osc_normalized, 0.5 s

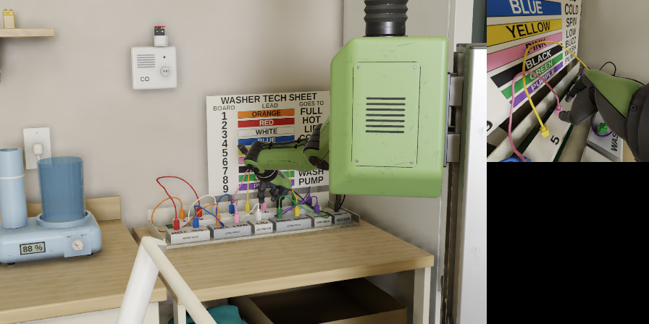R 391 -793 72, 37 -38 -85, -70 -71 2, 13, tips 17 28 124, 16 68 126, 6 44 65, -10 42 58. Base. Camera 28 1054 542, 23 -96 -19, -97 -23 -1

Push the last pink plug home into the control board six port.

[-0.139, 0.237, 0.330, -0.014, 0.009, -0.499, 0.47, -0.005, -0.007, 0.000, 0.000, 0.010, 0.000, 0.000, 0.000, 0.044, 0.000, -0.008, 0.033, 0.000, 0.000, 0.000]
